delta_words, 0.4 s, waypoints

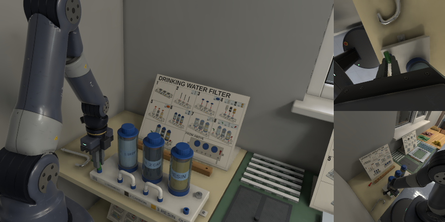R -204 616 785, -1 100 -1, 49 1 87, 12. Base. Camera 686, 3 45 89, 100 -6 0

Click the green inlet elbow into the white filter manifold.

R right 0 tipaway 0 open 16 B500500500
